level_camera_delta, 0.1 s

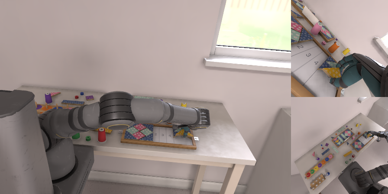R 210 529 716, 2 98 19, 7 -19 98, 31, tips 14 18 105, 20 62 105, 5 61 105. Base. Camera 567, 3 46 89, 100 -7 0

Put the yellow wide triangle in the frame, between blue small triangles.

R499500500500499499485t500503500i500499500m500498500 B500500500
